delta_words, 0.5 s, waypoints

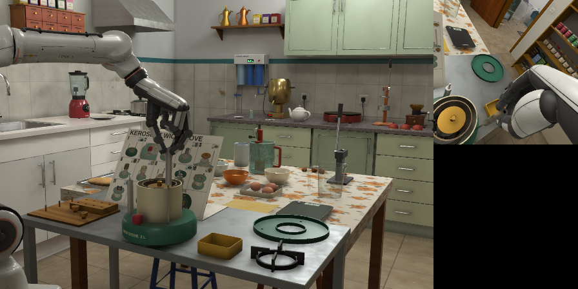R -131 201 1241, 1 100 1, 99 -1 11, 5, tips 21 52 176, 34 78 178, 8 80 177, -15 61 80, -31 59 73. Base. Camera 483, 0 15 99, 100 -1 0

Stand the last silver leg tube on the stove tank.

R right 1 down 13 near 1 tipaway 0 close 5t503512496i498491497m500494497r500500500l501500500 B500500500
